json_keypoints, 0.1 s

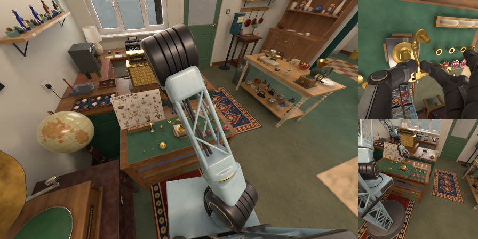R 694 93 221, 3 -34 -94, 17 -93 34, 2, tips 0 -13 175, 30 95 176, 0 12 178, -30 99 175. Base. Head -8 49. Camera 17 193 909, 65 -9 -75, -14 -99 0
{"arm": {"points": [690.8, 133.9, 333.4, 692.6, 103.1, 216.9, 696.3, 83.1, 224.3], "thumb": [0.0, -13.1, 175.4], "index": [30.3, 94.5, 176.0], "middle": [0.0, 11.9, 177.9], "ring": [-30.3, 99.5, 174.9]}, "base": [0.0, 0.0, 0.000], "head": [-0.140, 0.854]}

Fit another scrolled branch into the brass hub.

{"arm": {"points": [688.1, 133.4, 329.3, 690.8, 101.8, 213.1, 694.1, 83.3, 220.0], "thumb": [0.0, 9.0, 164.4], "index": [30.3, 94.4, 176.1], "middle": [0.0, -23.0, 156.9], "ring": [-30.3, 99.3, 175.0]}, "head": [-0.142, 0.854]}
